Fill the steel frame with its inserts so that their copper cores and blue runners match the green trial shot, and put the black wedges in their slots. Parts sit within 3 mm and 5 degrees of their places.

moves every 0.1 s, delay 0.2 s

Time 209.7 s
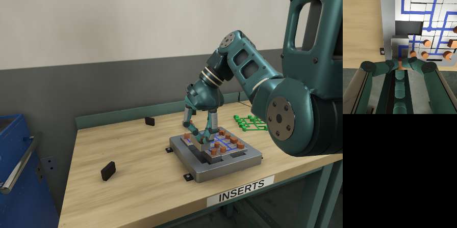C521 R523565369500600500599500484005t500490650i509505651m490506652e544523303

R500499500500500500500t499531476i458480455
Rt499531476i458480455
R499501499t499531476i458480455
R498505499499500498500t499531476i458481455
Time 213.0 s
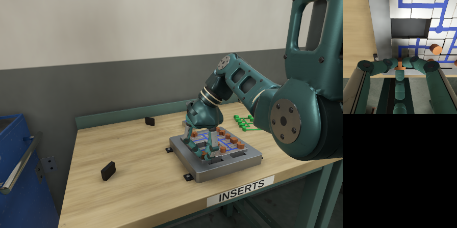C521 R523577369502600498599498484012t500486650i512507651m487508652e544523302

hold
hold
R500501500t500501500
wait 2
R500490499m501499500
R500481501
R499483507500503500500
R498490516500506500500t500496501i504502501m496502500
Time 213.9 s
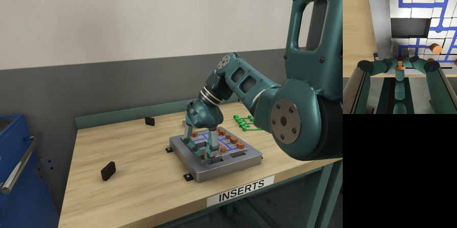C521 R523574369502600499599498484011t500487650i512507651m487508652e544523302

R496496533500512500500t500495502
R494499549500518500500t500495502i505503502
R493500559501521500500i503502501m498501501
R493500562501522500500t500498501
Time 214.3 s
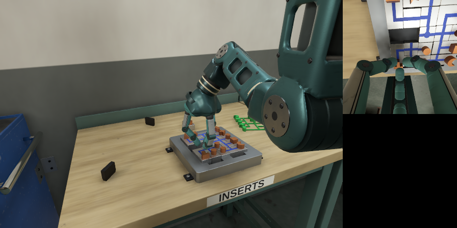C521 R522570380502600498595498470018t500483651i514508652m484509652e543523313

R494500563502522501500
R495499563502522501500
R496499563502522500500
R496500563502522500500
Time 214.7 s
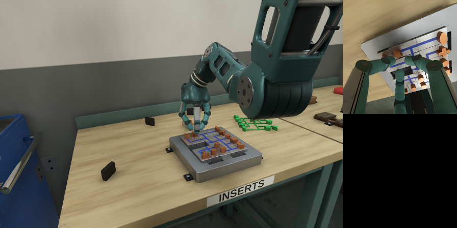C521 R520570407501600498581498441022t500481652i517510652m483510653e541518335

R497500561501521501500
R498500555501518501500
R499500539502513500500
R500501522502508500500
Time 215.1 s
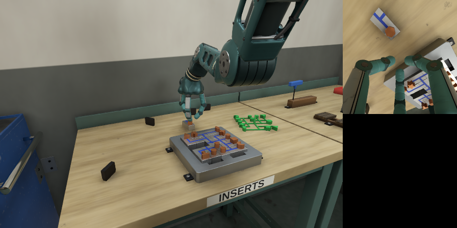C521 R519570434500600499558499419022t500481653i517510652m483510653e538507357

R501501509
R501500502
hold
hold
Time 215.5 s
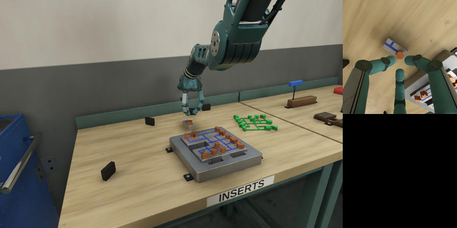C521 R520571442499600500550500413022t500481653i517510652m483510653e537502362

hold
hold
R500508500
R499515499
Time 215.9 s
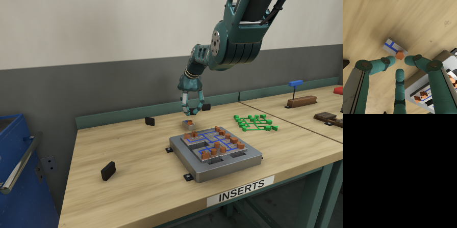C521 R520571442499600500550501413022t500481653i517510652m483510653e537503362

R499517499500500499500
R499517500
R500515500
R500511500
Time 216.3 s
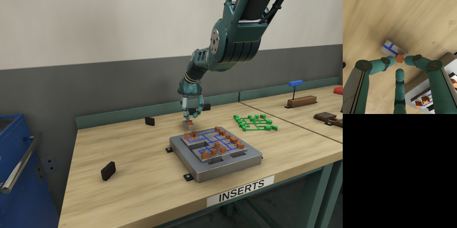C521 R519577442500600500550500413022t500481653i517510652m483510653e536501364

R500507500
R500505500
R500503500
hold
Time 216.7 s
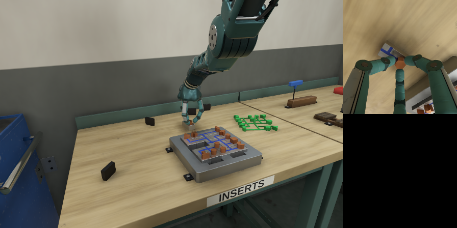C521 R519581442500600500550500413022t500481653i517510652m483510653e536499366

hold
Rt500503500i498499500m503498500
Rt500505500i496498500m505497500
Rt500505500
Rt500501500i499500500m501499500
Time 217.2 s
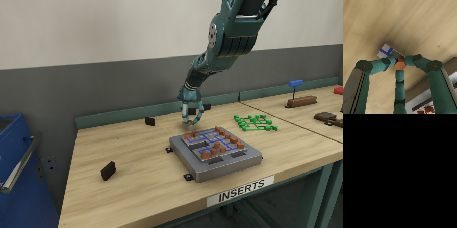C521 R519582442500600500550500413019t500483653i516509653m485509653e536499366

Rt500516491i480489487m520488486
Rt500530480i464479469m537479468
Rt500539468i456474451m544474450
Rt500538470i457475453m543475452
Rt500537471i457475454m543475453
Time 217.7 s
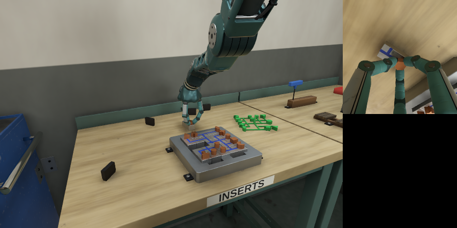C521 R519582442500600500550500413013t500486652i514508651m487507652e536499366

hold
hold
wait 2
R500498501
hold
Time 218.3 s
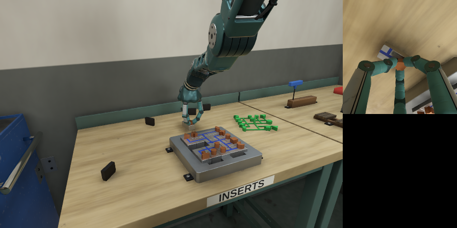C521 R519582442500600500550500413013t500486651i513508651m487507651e536499366

R500498500
hold
hold
R500491500
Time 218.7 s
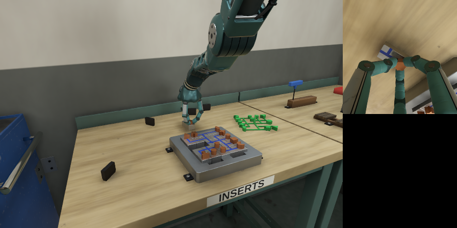C521 R519582442500600500550500413013t500486651i513508651m487507651e536499366

R500480500500499500500
R499463498500494500500
R499449495500486500500
R499456491500473500500
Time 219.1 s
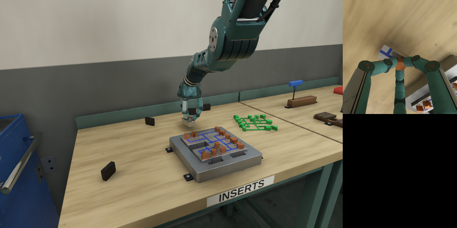C521 R519573442500600500553500415013t500486651i513508651m487507651e536502363

R500471489499461500500
R499487488499456501500
R498495490500455501500
R498499489499455501500
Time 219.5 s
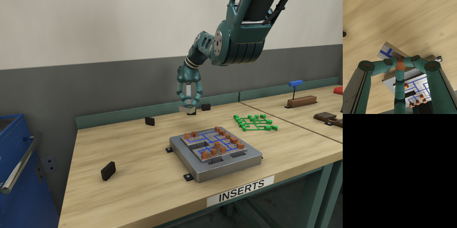C521 R519560438501600500588499452013t500486651i513508651m487507651e539501364

R497498489499456501500
R497498488500456500500
R498498488500456500500
R498498489500456500500
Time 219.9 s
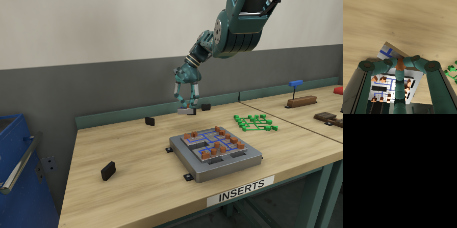C521 R517560433501600500598499518013t500486651i513508651m487507651e539495370

R497498491501456500500
R495497496504457500500
R493495502508457501500
R492493510513458500500
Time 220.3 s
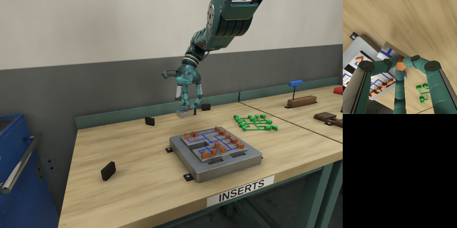C521 R516560430500600504567497574013t500486651i513508651m487507651e535486377

R490493516516459499500
R489494518515460496500
R489495516513460494500
R490496508509459492500
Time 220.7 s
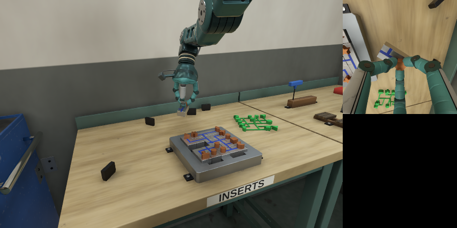C521 R512558436495597523511477597013t500486651i513508651m487507651e530485377

R493498498505458489500
R496500488498458488500
R499503479491459487500
R499503478488460488500
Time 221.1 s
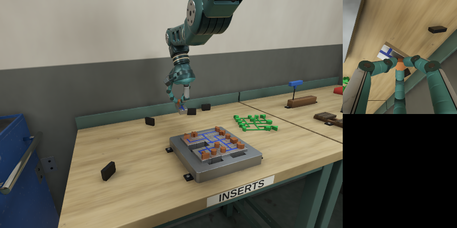C521 R509558437493597525449475582013t500486651i513508651m488507651e523486374

R499503478487460490500
R499502479489459492500
R500502477492459495500
R502501473495465497500
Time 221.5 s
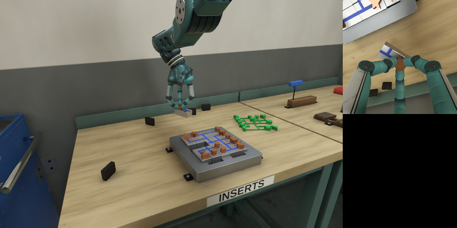C521 R508560427498600504408497539013t500486651i513508651m487507651e517487371

R505499469498473499500
R508498464500477500500
R512498456500478500500
R514500449500478500500
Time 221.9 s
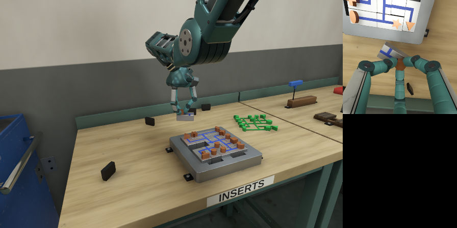C521 R510560414500600500400500495013t500486651i513508651m487507651e521506353

R515503446500479500500
R515506448500481500500
R511510464500487500500
R506511481500493500500
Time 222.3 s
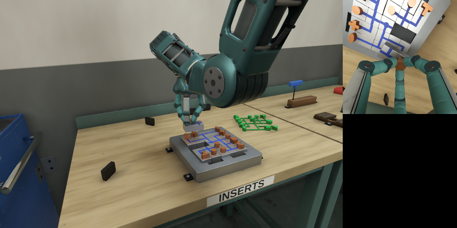C521 R516562391500600500407500464013t500486651i513508651m487507651e531519329

R502507494
hold
hold
R500498500
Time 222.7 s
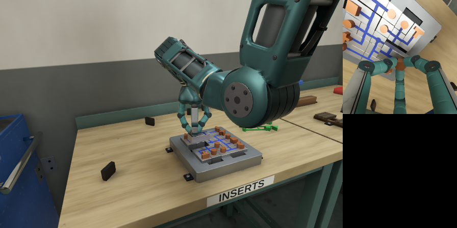C521 R517566385500600500409500458013t500486651i513508651m488507651e534521323

hold
hold
R501499499
hold
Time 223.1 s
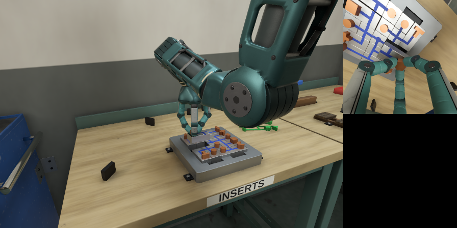C521 R517566385500600500409500459013t500486651i513508651m487507651e534521323

hold
hold
R500499499
R499503499501500499500
R497508498501500498500
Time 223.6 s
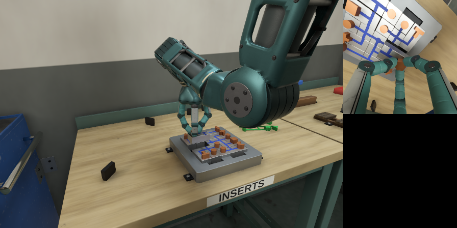C521 R517566385500600500409500459013t500486651i513508651m488507651e534521322

R498509499
R499507500
R500505500
R500503499
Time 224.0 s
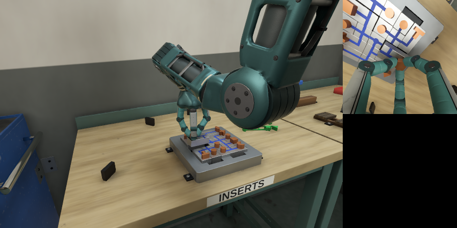C521 R517569385502600500409502459013t500486651i513508651m487507651e534521322

R501501499
R500501500
hold
hold
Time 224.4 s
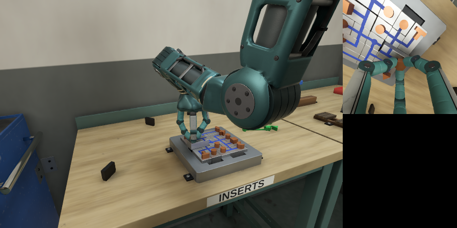C521 R517571385501600500409502459013t500486651i513508651m487507651e534521322

R502502500
R503504501
R503504501
R501502500i457476455m543476454
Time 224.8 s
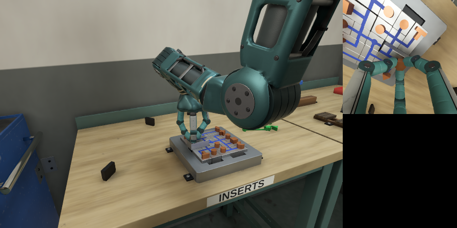C521 R517572385502600500409502459013t500486651i513508651m487507651e535521322

R500501500
R500502500
R500504500
R500505500
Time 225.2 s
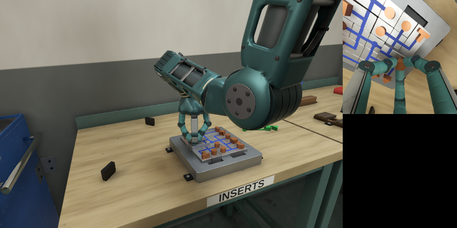C521 R517573385501600500409501459013t500486651i513508651m487507651e535521321

R500505500
R500504499
R500502499
hold
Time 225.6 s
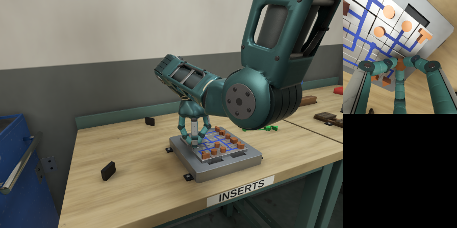C521 R517576385502600500409502459013t500486651i513508651m487507651e535522321

hold
R500500500t500521488i474485482m527486482
Rt500501500i499500500m501500500
Rt500499500i501500500m499500500
Rt500499500m499501500
Rt500499499i501500499m499501499
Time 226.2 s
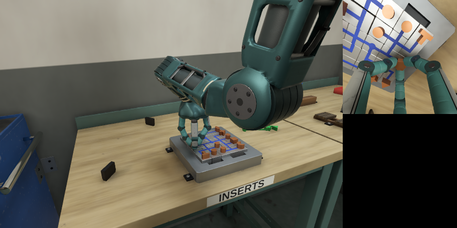C521 R517576385501600501409502459016t500485652i515508652m486508652e535521321

hold
hold
Rt500500499
R500493500
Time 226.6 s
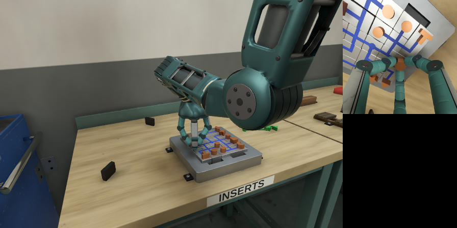C521 R517577385502600500409502459019t500483651i516509651m485509651e535521321

R500481500
R499479500
R500489500t500499501i500500501m499501501
Rt500498501i501500501
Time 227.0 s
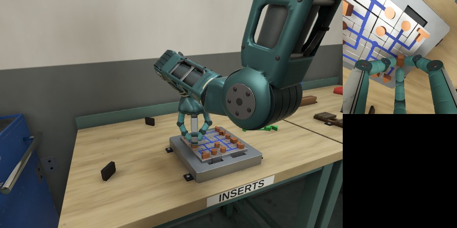C521 R517571385502600501409502459019t500483651i516509651m485509651e535521322

Rt500498501
Rt500498501
Ri501501500m499501500
hold
R499500501
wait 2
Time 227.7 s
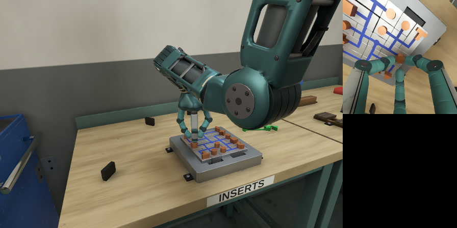C521 R517570385502600500409502459023t500480652i517510652m483510652e534521322

hold
B503500500
B511500500
B523500500
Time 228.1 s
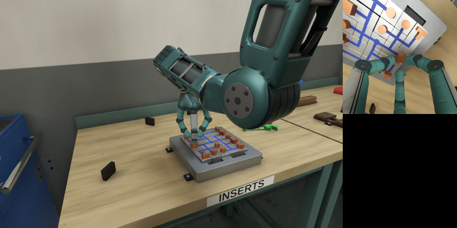C521 R517570386502600500409502459024t500480652i518510652m483510652e534521322

R499502503500500500500 B535500500
B545500500
B553500500
B559500500
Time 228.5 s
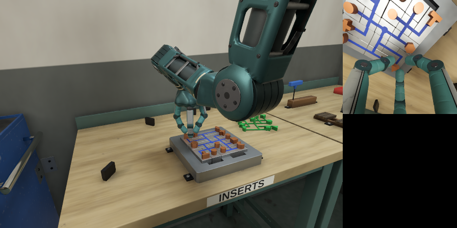C521 R514570399501600501409502459024t500480652i518510652m483510652e531521336

B563500500
B565500500
B563500500
B560500500
